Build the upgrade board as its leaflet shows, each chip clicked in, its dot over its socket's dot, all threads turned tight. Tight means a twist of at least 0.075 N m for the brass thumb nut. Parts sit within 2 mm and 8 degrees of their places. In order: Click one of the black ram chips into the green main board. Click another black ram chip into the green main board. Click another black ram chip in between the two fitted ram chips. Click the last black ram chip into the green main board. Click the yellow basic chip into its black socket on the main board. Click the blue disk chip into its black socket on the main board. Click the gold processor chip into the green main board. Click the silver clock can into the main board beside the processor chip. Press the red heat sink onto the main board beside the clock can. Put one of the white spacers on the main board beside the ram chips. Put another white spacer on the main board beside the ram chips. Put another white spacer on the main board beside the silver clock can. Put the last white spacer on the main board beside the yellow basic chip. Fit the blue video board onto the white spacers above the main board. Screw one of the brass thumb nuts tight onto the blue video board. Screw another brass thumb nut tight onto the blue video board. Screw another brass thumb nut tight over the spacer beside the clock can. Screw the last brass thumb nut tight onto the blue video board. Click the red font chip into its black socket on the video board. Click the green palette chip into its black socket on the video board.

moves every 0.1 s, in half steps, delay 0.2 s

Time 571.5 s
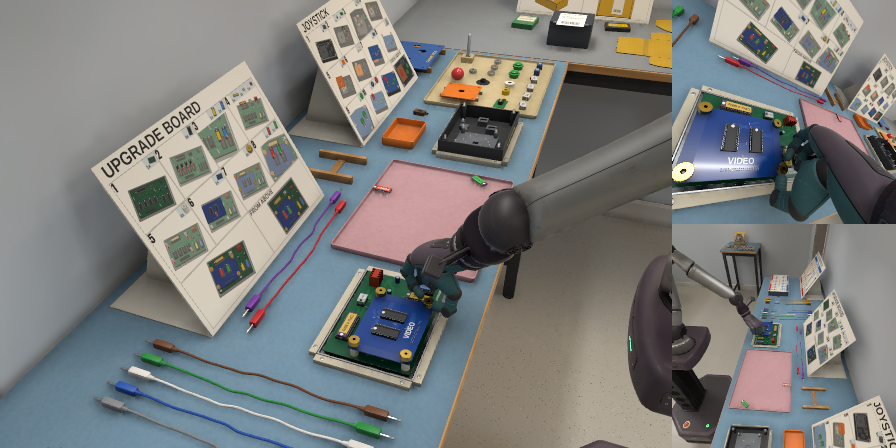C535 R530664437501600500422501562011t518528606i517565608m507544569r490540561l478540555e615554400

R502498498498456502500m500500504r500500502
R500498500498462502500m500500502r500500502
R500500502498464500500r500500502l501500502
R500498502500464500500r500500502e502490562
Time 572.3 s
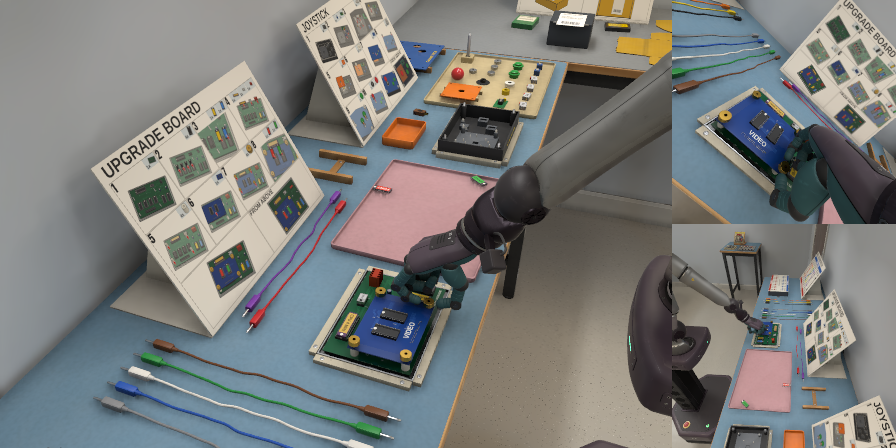C535 R529664436501600501403501523011t518528606i517565608m506544574r490540566l479539560e617548424

R502496502500472502500
R502498502500472500500
R500498500500472500500e501502548
R500498500500474500500
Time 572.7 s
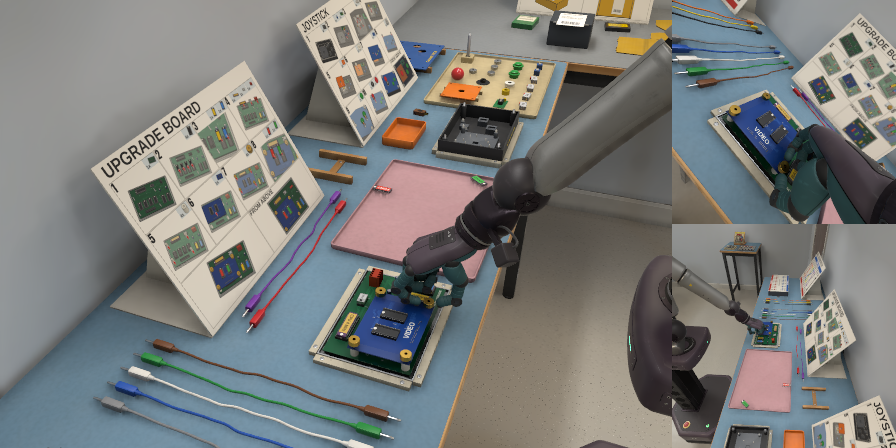C535 R530664437500600501400500505011t518528606i517565608m506544574r490540566l479539560e617548433

R500498498500474500500
R500498500500474500500
R500498500498472500500
R500498502498472500500e499506546
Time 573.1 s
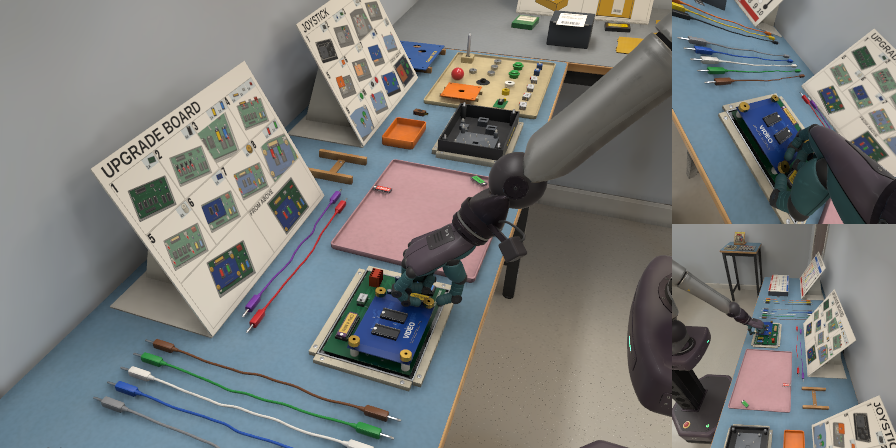C535 R529664436501600501400501491011t518528606i517565608m506544574r490540566l479539560e617548440

R502498500498456500500
R502498500500434500500
R500498500498414502500t500504500i501497500e482528601
R498496500498392502500t500505500i501495500
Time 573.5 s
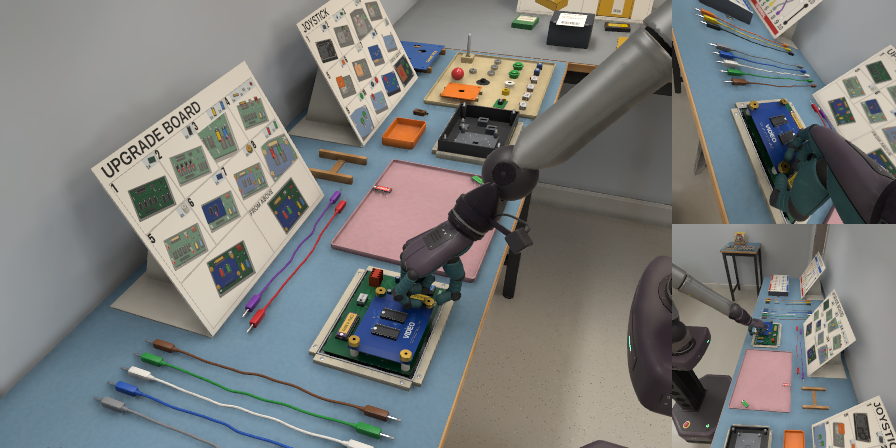C535 R529664436501600501405501470011t518528606i517565608m506544574r490540566l479539560e616550450

R498496498498374502500
R500498498498362500500i500495500
R500498500500358500500t499497499i500495500
R500500502500370500500t499497499i500495500
